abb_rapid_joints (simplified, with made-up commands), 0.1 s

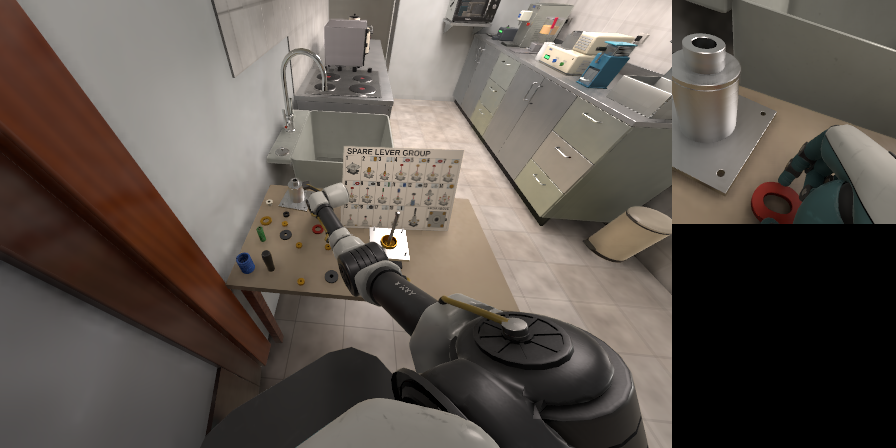R joints 47 7 40 -1 -43 43, 700 -311 15, 22 29 -93, 79 -61 -1, 18, tips 15 24 124, 15 71 125, 6 44 71, -10 40 63, -21 39 56. Torso joints 333. Base. Head -29 46. Camera 85 -42 672, 58 -33 -75, -48 -88 2
MoveAbsJ [46.6,6.9,39.8,-1.3,-42.5,42.8], v10, fine, tool0;
g_MoveTo 18.3;
Set_thumb [15.4,23.9,124.0];
Set_index [15.2,70.7,124.8];
Set_middle [6.3,43.6,71.0];
Set_ring [-9.8,40.0,62.9];
Set_little [-21.0,39.2,56.4];
Set_torso [333.2];
Set_base [0.0,0.0,0.0];
Set_head [-28.6,45.8];

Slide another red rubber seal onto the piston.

MoveAbsJ [46.0,7.0,43.2,-1.2,-45.2,42.8], v150, fine, tool0;
g_MoveTo 14.9;
Set_thumb [15.4,26.7,123.5];
Set_index [15.2,68.4,124.9];
Set_middle [6.3,43.6,68.8];
Set_ring [-9.9,41.0,61.4];
Set_little [-21.0,39.4,55.8];
